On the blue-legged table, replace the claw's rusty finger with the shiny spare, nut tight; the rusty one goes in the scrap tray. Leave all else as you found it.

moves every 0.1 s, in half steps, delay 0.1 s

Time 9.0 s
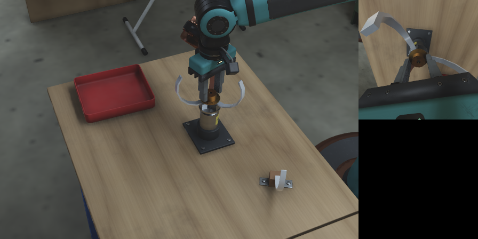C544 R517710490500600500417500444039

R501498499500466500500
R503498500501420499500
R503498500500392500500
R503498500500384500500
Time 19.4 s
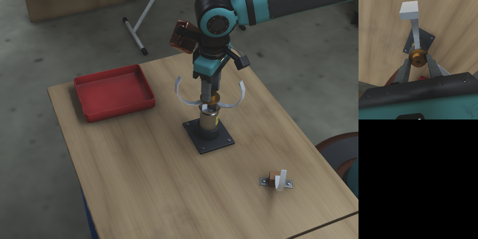C544 R517710490500600500436500423039

R501498501500572500500
R503498500500526500461
R503498500500466500500
R504498501501420499500
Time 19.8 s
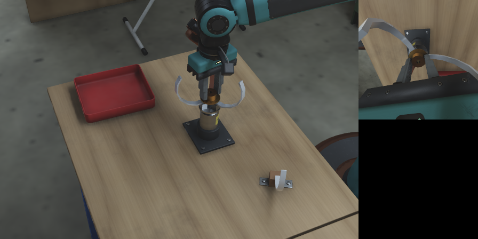C544 R517710490499600500417499445031

R504498501501392499500
R503498500501384499500
R503498500500382500500
R503498500501384501500
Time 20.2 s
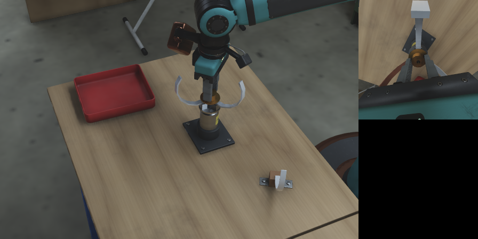C544 R517709490500600500479500402031

R503498500501384501500
R503498500501392501500
R503498500500426500500
R503498500500472500510
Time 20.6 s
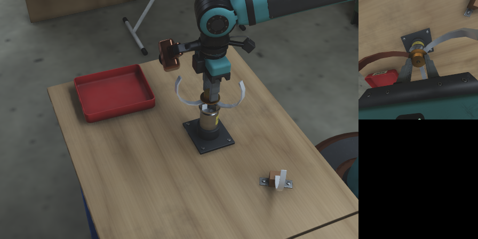C544 R517709490500600500544500410031

R503498500500534500508
R503498500501580501500
R501498501500606500500
R503498500500614500500
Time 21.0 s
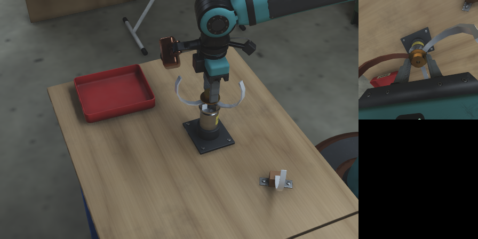C544 R517710490500600500515500401039

R503498500500614500500
R503498500500614500500
R501498501500614500500
R500498500500608500500
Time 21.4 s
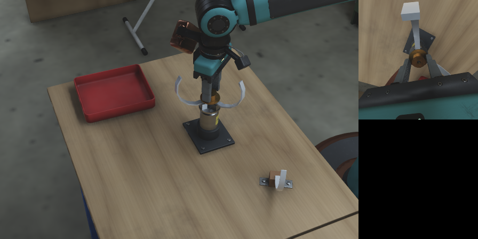C544 R517710490500600500436499423039

R501498499501572499500
R501498499501526499461
R503498500500466500500
R504498501500420500500
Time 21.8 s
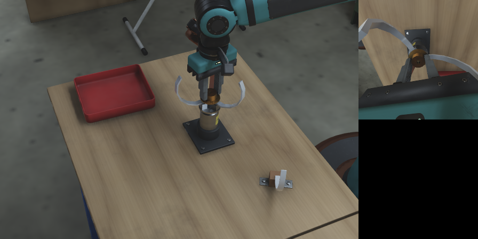C544 R517710490500600500417500445031

R504496501500392500500
R503496500500384500500
R503496500500384500500
R503496500500384500500
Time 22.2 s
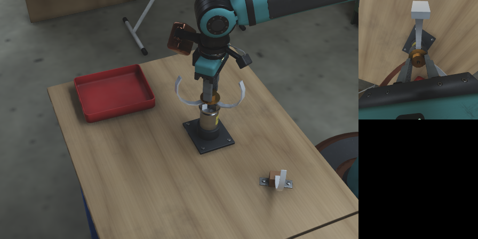C544 R517710490500600500479500402031

R503496500500384500500
R503496500500392500500
R503496500500428500500
R503496500500474500510
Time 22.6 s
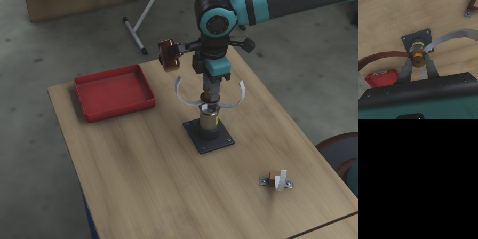C544 R517710490500600500540500409031

R503498500500534500508
R503498500500580500500
R501498501500608500500
R501498501500614500500
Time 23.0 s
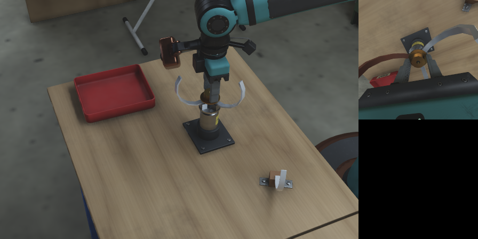C544 R517709490500600500516500401039

R503498500500614500500
R501498499500614500500
R501498499500614500500
R500498500501608499500
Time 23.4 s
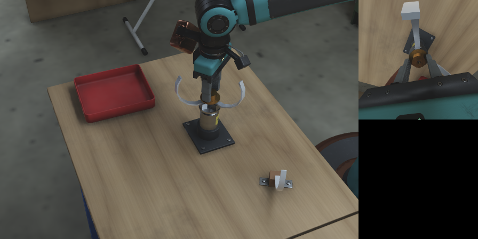C544 R517709490500600499444499417039

R503498500501572499500
R503498500500526500461
R503496500500466500500
R501496501500420500500
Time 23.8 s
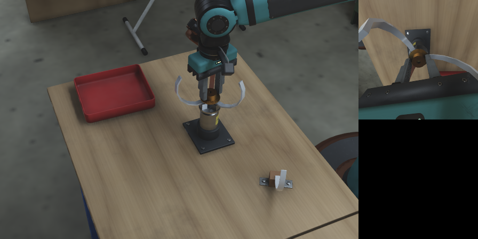C544 R517710490500600500417500445031

R504496501501392501500
R503496500501384501500
R503496500500384500500
R503496500500384500500
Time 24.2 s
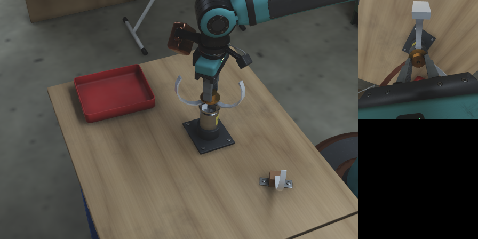C544 R517709490500600500479500402031

R503496500500386500500
R503496500500394500500
R503496500500428500500
hold
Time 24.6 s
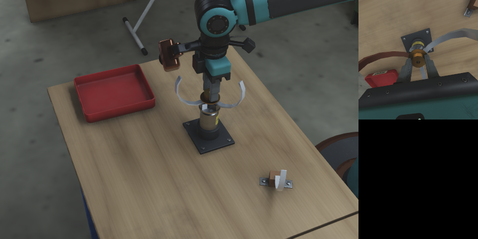C544 R517709490500600500540500408031

R503496500500492500500
hold
hold
R503496500500542500510
